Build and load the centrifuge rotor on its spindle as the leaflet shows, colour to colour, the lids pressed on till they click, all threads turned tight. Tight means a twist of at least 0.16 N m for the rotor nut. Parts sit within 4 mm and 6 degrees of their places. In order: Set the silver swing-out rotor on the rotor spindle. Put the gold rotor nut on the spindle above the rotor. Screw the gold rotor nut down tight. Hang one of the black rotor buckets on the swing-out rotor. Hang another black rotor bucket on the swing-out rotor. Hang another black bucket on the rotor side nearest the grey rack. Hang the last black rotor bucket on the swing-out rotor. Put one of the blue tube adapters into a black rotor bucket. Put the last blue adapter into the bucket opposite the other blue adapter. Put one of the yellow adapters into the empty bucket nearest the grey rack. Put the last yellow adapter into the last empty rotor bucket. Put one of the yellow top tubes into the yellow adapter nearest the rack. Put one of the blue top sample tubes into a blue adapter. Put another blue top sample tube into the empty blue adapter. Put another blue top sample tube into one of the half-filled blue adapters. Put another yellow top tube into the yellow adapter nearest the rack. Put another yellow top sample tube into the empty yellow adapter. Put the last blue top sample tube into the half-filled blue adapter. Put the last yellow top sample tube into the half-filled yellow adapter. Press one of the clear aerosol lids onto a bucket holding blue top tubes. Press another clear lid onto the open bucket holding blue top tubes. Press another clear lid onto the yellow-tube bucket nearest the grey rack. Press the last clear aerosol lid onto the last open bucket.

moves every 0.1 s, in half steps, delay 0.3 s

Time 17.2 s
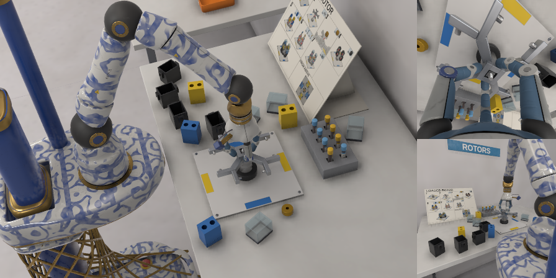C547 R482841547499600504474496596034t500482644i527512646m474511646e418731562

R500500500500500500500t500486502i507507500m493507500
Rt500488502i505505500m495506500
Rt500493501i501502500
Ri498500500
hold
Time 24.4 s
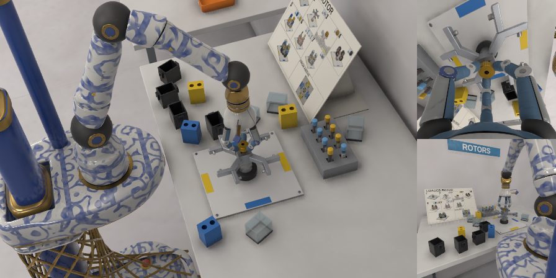C547 R481834549500600499419501558026t500479646i519510646m482511646e412728558

R500500500501544499500
R500500500501586499500
R499500501500604500500
R499500501500606500500
R499500501501606499500
R500500500501606499500e502504523
R500500500500606500500
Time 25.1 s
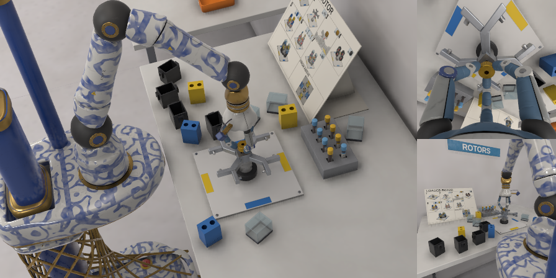C547 R481834549500600499466501594026t500479646i519510646m482511646e412728559

R500500503500606500500
R500500500501606499500
R500500500501606499500m510493495
R500500500500606500500e502508528
R500500500500606500500
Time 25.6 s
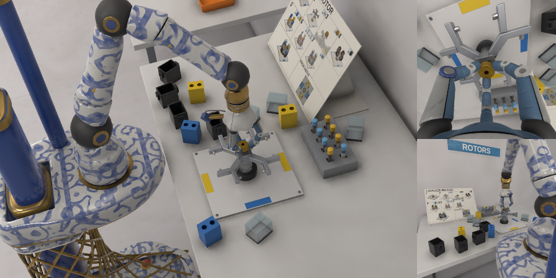C547 R481834549500600499559501581026t500479646i519510646m482511646e413729565

R500500500501606499500
R500500500501606499500e503512533
R500500500500604500500
R500500500499604499500
R500500500499606499500
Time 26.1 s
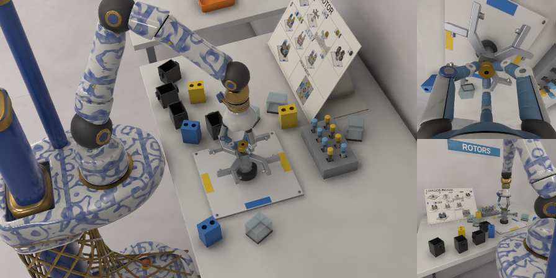C547 R481834549500600500599500486026t500479646i519510646m482511646e414731573

R500500500500606500500e507522545
R500502500501606499500
R500502500500606497500
R499500501500606500500
R499502501500606500500e513536548
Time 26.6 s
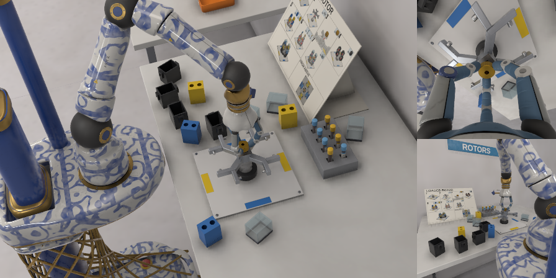C547 R481834550500600500543500410026t500479646i519510646m482511646e416736583

R500502500500606500500
R499500499500604500500
R499502499500604500500i487493494m509492495
R499502501500598500500
R499500501500564500500
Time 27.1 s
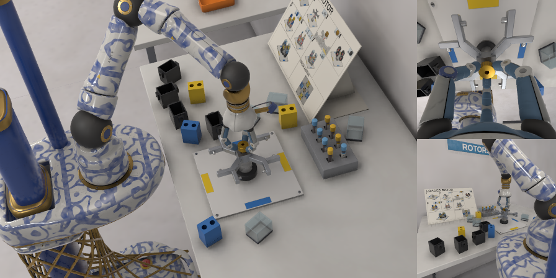C547 R481834550500600500458500409026t500480646i519510646m482511646e418743593

Re505516514
hold
hold
R497502500t500508497i490495496m507494497
Rt500503499i497498499m502498499
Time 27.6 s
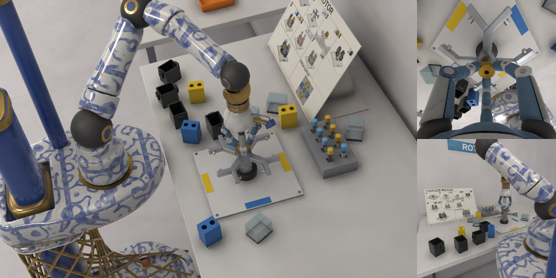C547 R481834549501600500415500447026t500479646i519510646m482511646e420750600

R497502500500498503500t500499500i501500500m499500500
R496504501501490504500t500499500i501501500m499501500
R496504501500456503500t500499500i501501500m498501500
R497500500501418501500t500498500i501501500m497502500
R499498499503400500500m499501500
R501498499501396499500t500499499i501500499
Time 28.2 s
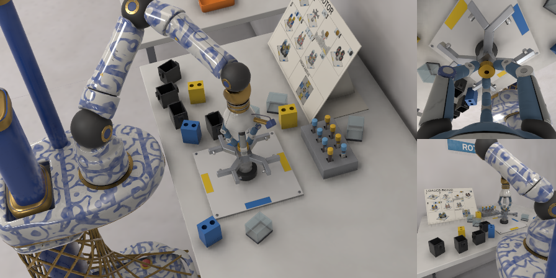C547 R481834550499600500419499441030t500477647i521511646m481511646e421751600

R501500501500396500500e488466461
R500498500500396500500
R500498500501394499500
R500498500503394500500e491474459
R500500500501396501500
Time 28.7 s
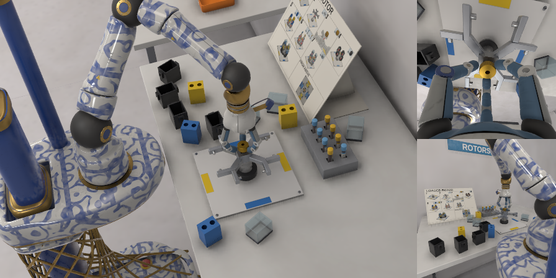C547 R481834550499600500498500400034t500475646i523513646m479512646e418741590

R500500500500396500500
R500498500500396500500t500499500m499500500
R500498500501396501500i499500501
R501500499501396501500e497488467
R501500499501396499500
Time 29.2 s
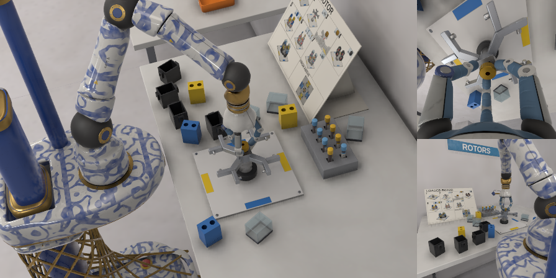C547 R480834550499600500587501450034t500475646i523512646m479512646e415733576

R500498500501396499500
R500498500501396501500
R500500500501396501500e501494480
R500500500500396500500
R500500500500396500500t500500501m500501501
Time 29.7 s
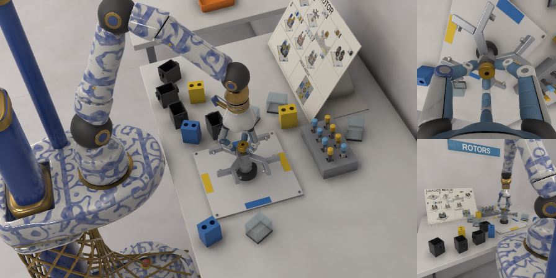C547 R481834550499600500594501534035t500474646i522512647m478512646e414730569

R500500500501396501500i501501500m499501501
R500498500501396501500
R500498500501396499500
R500500500501396499500
R500500500500402500500t500499500
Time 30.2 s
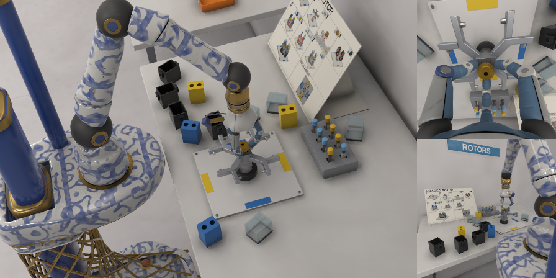C547 R481834550498600500516500599036t500474647i523513647m478513647e413728562

R500500500500438500500
R500498500500478500500
hold
R500500500
hold
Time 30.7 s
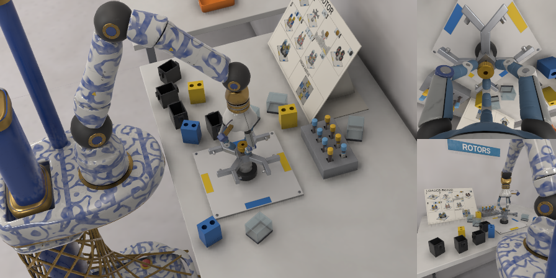C547 R481834550499600500451500587037t500473647i523513647m478513647e413728558

hold
Rt500506500i496498500m504497500
hold
R500500500500502500500t500506500i496498500m505497500
R500500500500510500500t500500499i495497500m505498500e500502508
R499500501500544500500t500503499i498499499m503498499e500502514
R499500501500584500500t500508497i493496497m508495496
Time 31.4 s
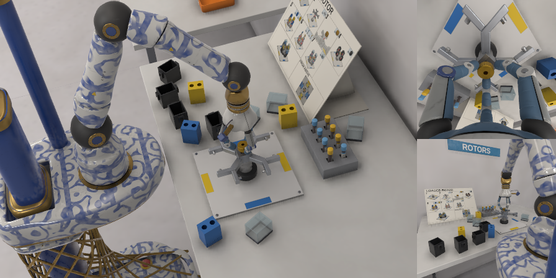C547 R481834550499600500452500588031t500476647i521512647m480511647e413728558

R499500499500604500500t500513495i489494494m511492493
R499500499500610500500t500514494i488494494m513490492
R497500500500610500500t500512495m513489493
R497500500499610501500e504506527
R497500500499610501500i489493495m512488493
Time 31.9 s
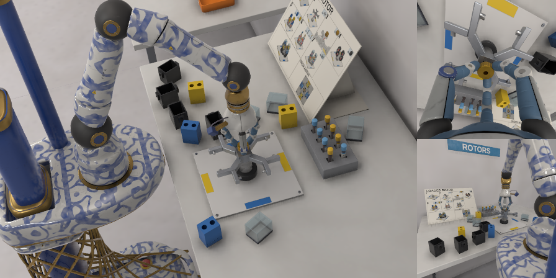C547 R481834550499600500512500599026t500478647i517510646m482512647e413728562

R499500501500610500500
R497500500500610500500
R497500500499610501500e503510533
R497500500499610501500
R497500500499610499500
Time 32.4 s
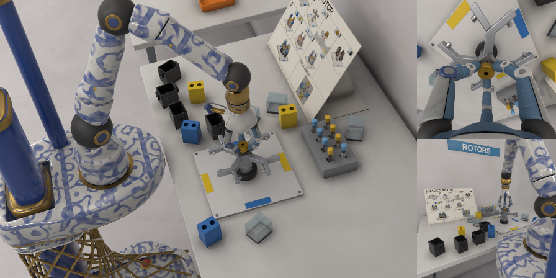C547 R481835550499600500586501551026t500479646i517511646m482512647e414730567

R496500498499610499500e503516538
R497500500499610501500t500510496i489492494m513487492
R497500500499610501500
R496500501500610500500
R496500501500612500500e509528547
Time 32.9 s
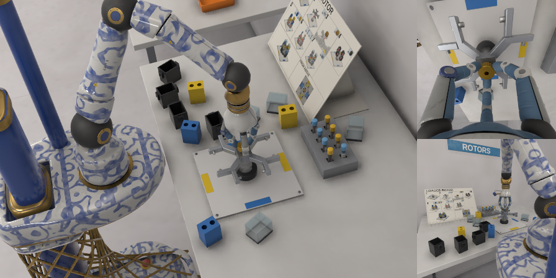C547 R481834550500600500589500454026t500480646i518511646m482512646e415733576

R496500501499612501500
R496500501499610501500i486493493m511488493
R496500501499610501500
R497500500499610501500e514542547
R497500503499602501500
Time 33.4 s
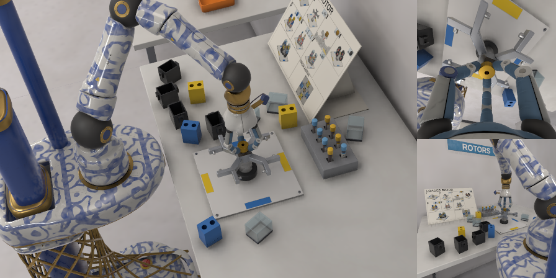C547 R481834549499600500506500400026t500479646i519510646m483511646e417740588

R496500501500564500500
R496502501500524500500
Ri485495494m510490494
R499500501
hold
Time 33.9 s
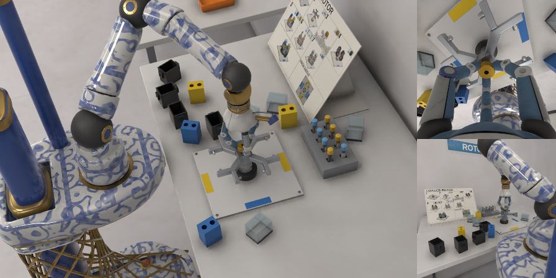C547 R481834549499600500426500433026t500479647i519510646m483509646e420748598

R499500501500500500500
hold
hold
hold
Rt500510496i488495495m509492495
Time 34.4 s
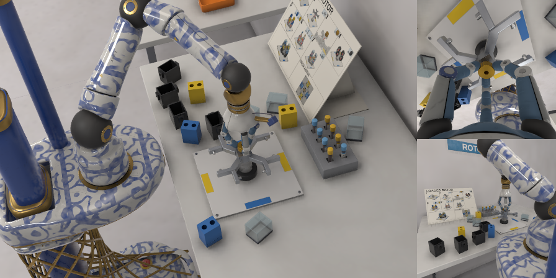C547 R481834549499600500425500434026t500479647i519510646m482509646e420748598

R496500501501490501500t500504498i495498498m504497498
R496500501501456501500t500499500i501500500m499500500
R496500501501418501500t500499500i501501500m499501500
R499500501500400500500t500499500i501501500m498502500
R500500500500396500500t500498500i501500500m498502500e490468463
R500500500500398500500t500497500i502499499m497502500
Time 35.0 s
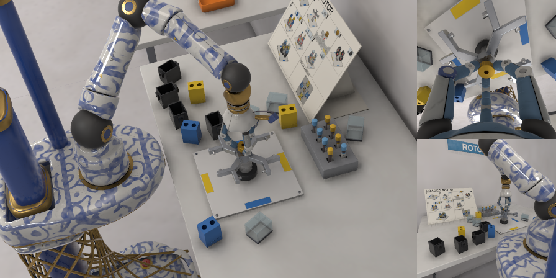C547 R481834550499600500448500415029t500477647i521512647m481509646e419745594

R500500500503398500500
R500500500503398500500
R500498500500398500500e491478462
R501498501500400500500
R500498500500400500500m499500500
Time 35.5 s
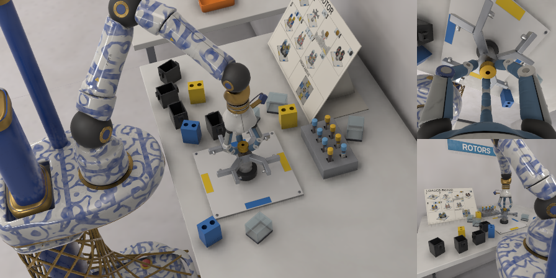C547 R481835550499600500539501408035t500474647i523513646m478512646e416736583

R501500499501398501500m499501500
R500500500501398501500i500501501e497488467
R500498500503400500500
R500498500501400499500
R500500500500398500500
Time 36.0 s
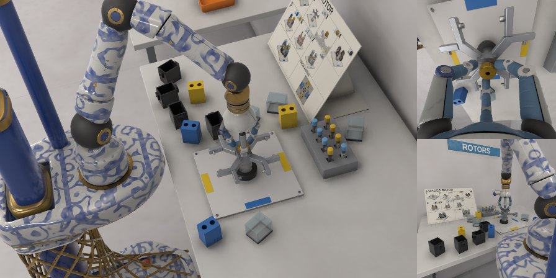C547 R481835550499600500595501469036t500474647i523512646m478512646e415732575

R500500500500398500500e499494479
R500498500501400501500
R500498500501400501500
R500500500500398500500
R500500500501398499500
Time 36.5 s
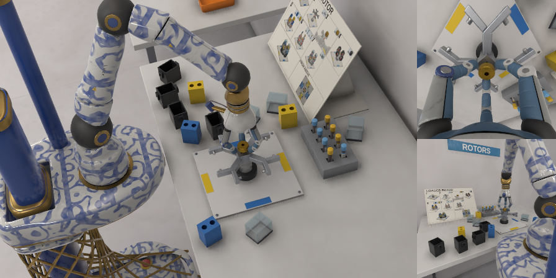C547 R481835550499600500576501565037t500474647i523513647m477513646e413729566

R500500500501398501500
R500500500501400501500
R500500500500400500500e499498490
R500498500500406500500
R500498500500440500500
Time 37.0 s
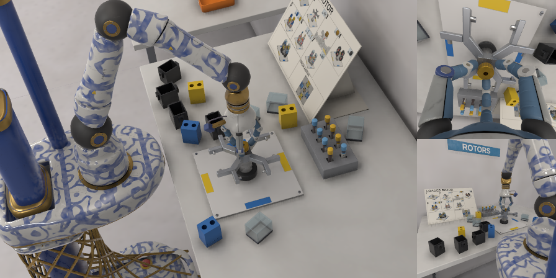C547 R481835550499600500501500600037t500474647i523513647m477513646e413728561

hold
R500500500500496500500
hold
hold
R499500499500502500500t500504500i497498500m502499501
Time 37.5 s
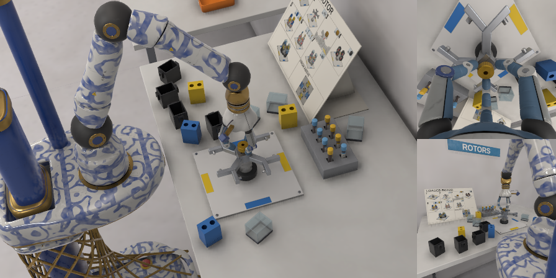C547 R481835550499600500448500586037t500474647i523513647m477513646e413728559

Rt500506500i495497500m504498501
R500500500500502500500t500506500
R500500500500508500500t500501500i495497500m505497500
R499500501500544500500t500504498i497498499m504498498
R499500501500584500500t500508496i492496496m509494495
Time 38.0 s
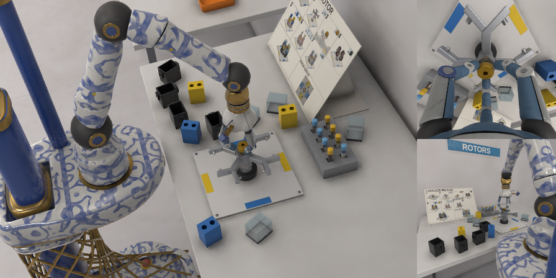C547 R481835549499600500449500586031t500477647i520512647m479512647e413728559

R500500500500606500500t500513494i488494493m513491492
R500500500500610500500t500513495i488494494m513490493e501504521
R500498500499610499500
R500498500499610499500
R499498499500610500500
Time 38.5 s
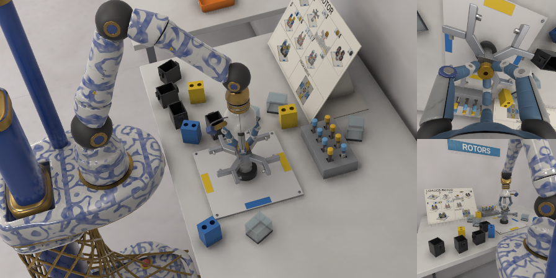C547 R481835550499600500509500600026t500478646i517510646m482512646e413728561

R499498499500610500500e504506527
R499500499499610501500i489493494m512488493
R497500500499610501500
R497500500500610500500
R497498500499610499500e502512534
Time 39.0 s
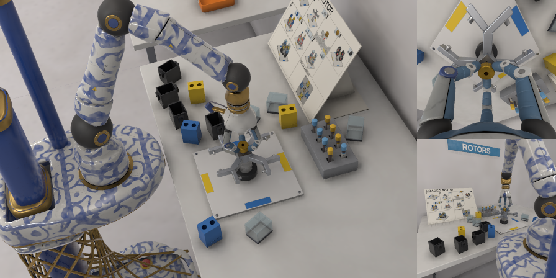C547 R481835550499600500593501536026t500480646i517510646m482512647e414730569

R497500500497610500500
R497500500499610501500
R496500498500610500500e506520541
R496500498500612500500
R494500500499610501500
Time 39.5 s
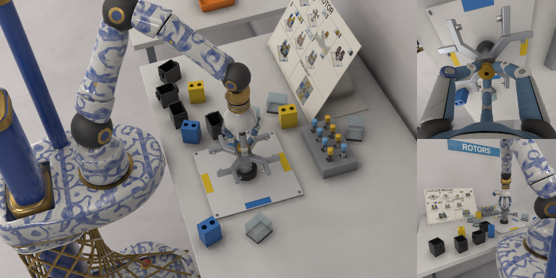C547 R481835550499600500585501447026t500480646i517511646m482512646e415733575

R497500500499610501500i486493493m511487493
R496500501499610501500e510534548
R496500501499610501500
R496500501499610501500
R496500501499602499500
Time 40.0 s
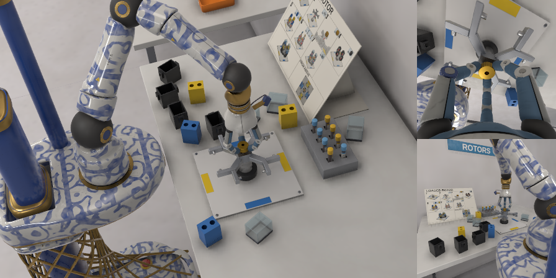C547 R481835550499600500489500401026t500480647i519510646m482511646e418741589

R496500501500566500500
Ri485495493m510490494
hold
hold
R499500501500500500500
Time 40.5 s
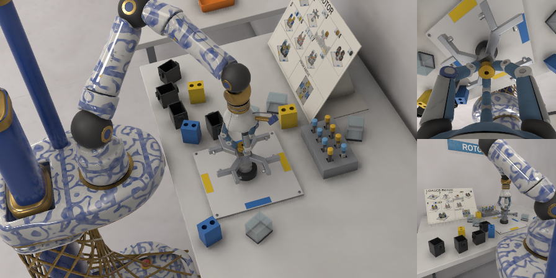C547 R481835549500600500428500431026t500479647i519510646m482510646e420747596

hold
hold
hold
R496500501t500507497i491496496m507494496
R494500503500490503500t500501500i499499500m501499500
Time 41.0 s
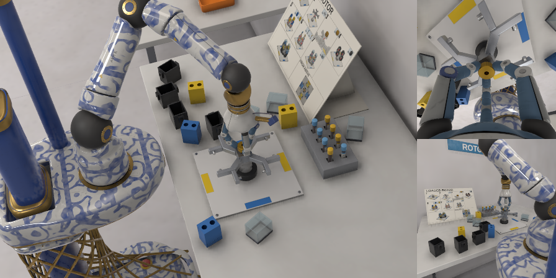C547 R481835549500600500427500431026t500479647i518510646m482510646e420747596

R494500503500452503500t500499500i501500500m499500500
R496500501501412501500t500499500i501501500m498501500
R497500500503392500500t500498499i501500499m498502500
R500500500501388499500t500498499i501500499m497502500e487466457
R500500500500388500500t500497500i501500499
R500498500500390500500t500498500i501500499m498501500
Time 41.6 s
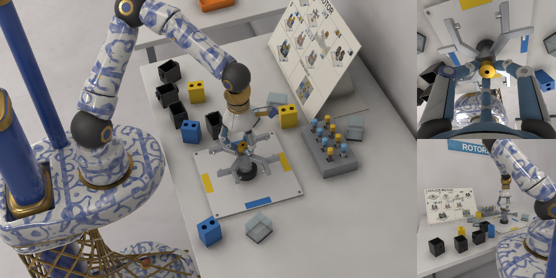C547 R481835550499600500472500404031t500477647i521513647m480511646e418742590

R500498500503390500500
R500498500501390501500t500499500
R500500500500392500500i500500501e494482464
R500500500501392499500
R501498499503390500500
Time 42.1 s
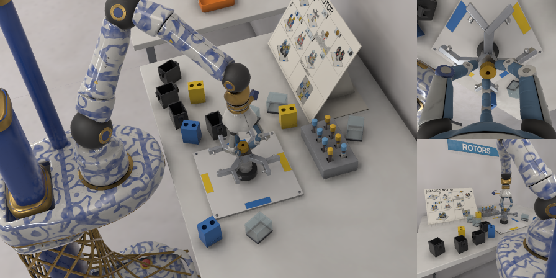C547 R481835550499600500568501427036t500474647i523513645m478512646e415734578

R501498499501390501500m499501500
R500500500500390500500
R500500500500390500500e495492477
R499498499500390500500
R500498500501392501500
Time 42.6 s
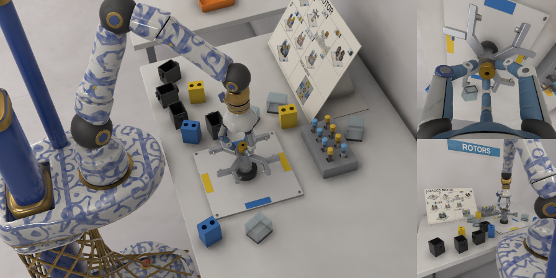C547 R481835550499600500598501519037t500474647i523513646m477513646e414730568

R500500500501392501500
R500500500500390500500
R500500500501390499500
R500498500501390501500
R500498500501390501500e500498489
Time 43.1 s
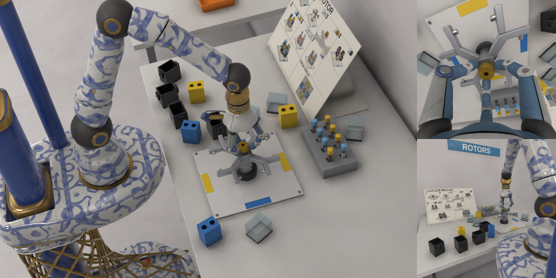C547 R481835550499600500545501589037t500474647i523513646m477513646e414729563

R500500500500398500500
R500500500500436500500
R500500500500476500500
R500500500
hold
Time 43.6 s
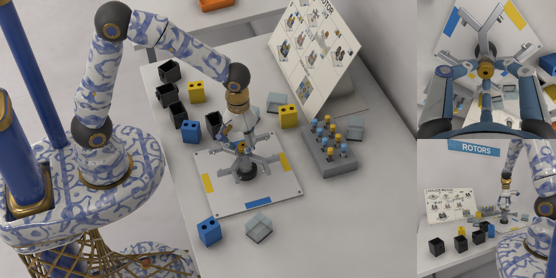C547 R481835550499600500450500587037t500474647i523513646m477513646e413728559

Rt500503500i498499500m502499500
Rt500505500i496498500m504498500
R500500500500502500500t500505500i496498500
Rt500501500i496498500m504498500
R500500500500508500500i496498500m500500501
R499500501500544500500t500504499i497498499m503498499
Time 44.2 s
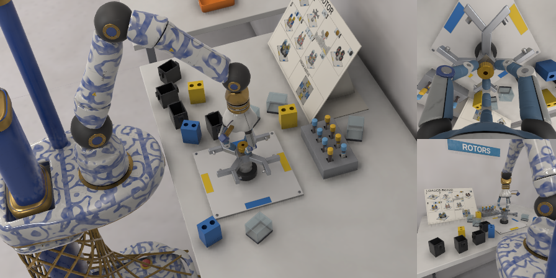C547 R481835550499600500449500586033t500476647i521512646m478512646e413728558

R500500500500584500500t500509497i492496496m508495496
R500500500500606500500t500513495i488493494m514491493
R500500500500610500500i488494494m513491493e501504521
R500498500499610499500
R499498501497610500500
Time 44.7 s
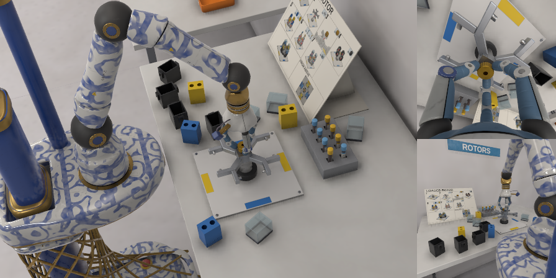C547 R481835550499600500489500599027t500478647i517510646m481512646e413728560

R500500500500610500500
R499500499500610500500
R499498499500610500500e502508528
R497498500500610500500
R497500500500610500500
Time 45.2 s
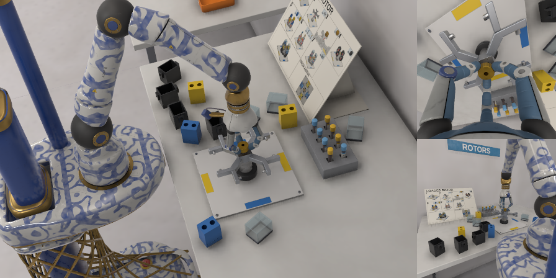C547 R481835550499600500579501562026t500479646i517510646m481512646e414730566

R497500500499610501500
R497498500499610501500t500509496i488493494m512489493e505514540
R497500500497610500500
R497500500497610500500
R496500498500610500500
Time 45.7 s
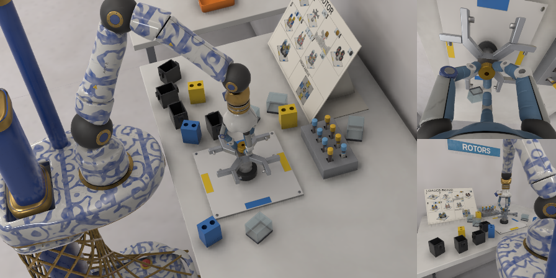C547 R481835550499600500597501475026t500480646i517511646m482513646e414732572

R496500498500610500500i487493493m511488493e509524544
R494500500499610501500
R496500501499610501500i486494493m509489494
R496500501499610501500
R496500501499610501500e511538547
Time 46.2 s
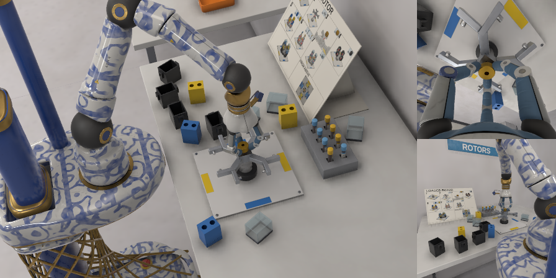C547 R481835549499600500530500404026t500480646i518510646m483512646e416737583

R496500501499602501500
R496500501500564500500
R496500501500524500500
hold
hold
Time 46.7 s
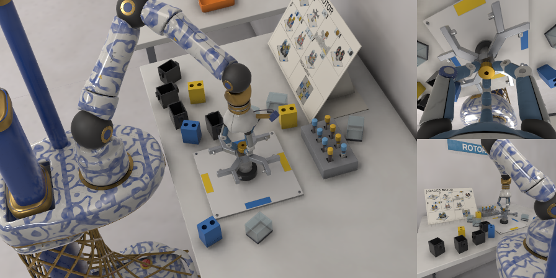C547 R481835549499600500436499423026t500479646i519510646m482511645e419746595

R499500501500500500500i485495494
hold
hold
hold
R496500501t500509497i488496495m509492496
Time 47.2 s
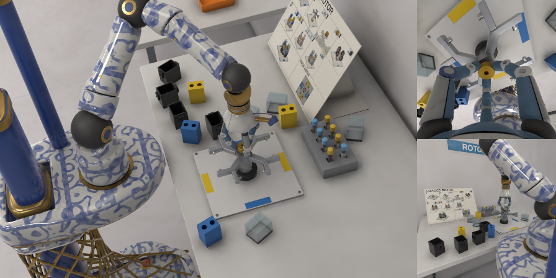C547 R481835549500600500428500431026t500479646i518510646m482511645e420747596

R494500503500488503500t500504498i495498498m504497498
R494500503500452503500t500499500i501500500m500501500
R496500501501412501500i501500500m499501500
R497500500503392500500t500499500i501500500m498502500
R500500500503388500500t500498499i501500499m497502500e488466456
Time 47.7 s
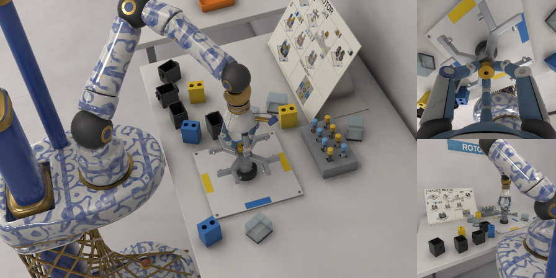C547 R481835549499600500432499426027t500478647i519511646m482510646e419745594

R501500501500390500500t500498500m498501500
R499498501500390500500t500498500
R500498500501390501500
R500498500503390500500i500499500
R500500500501390499500e493482463
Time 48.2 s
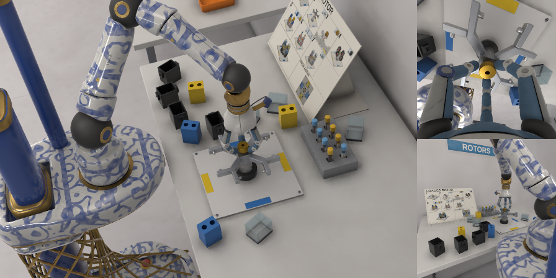C547 R481835550499600500513500401033t500476646i522513646m479512646e417738585

R500498500500390500500
R500498500500392500500
R501500499501392501500
R500500500501390501500
R500498500501390501500i500501500
